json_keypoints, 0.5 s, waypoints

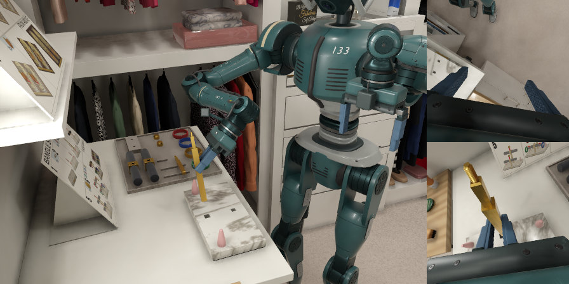R 504 -107 173, 70 -19 -69, -44 -88 -19, 15. L 308 267 335, 0 0 -100, 0 100 0, 110. Base. Camera 1034 617 710, -56 -69 -46, -77 64 -4
{"right": {"points": [420.9, -84.1, 256.5, 512.1, -91.7, 176.9, 496.7, -122.8, 170.1]}, "left": {"points": [308.2, 266.4, 455.5, 308.1, 331.5, 335.5, 308.3, 201.5, 335.4]}, "base": [0.0, 0.0, 0.000]}

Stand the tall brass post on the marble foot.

{"right": {"points": [426.0, -34.3, 233.2, 515.6, -58.4, 156.6, 508.3, -77.0, 156.4]}, "left": {"points": [308.1, 266.7, 455.4, 308.0, 331.7, 335.4, 308.2, 201.7, 335.5]}}
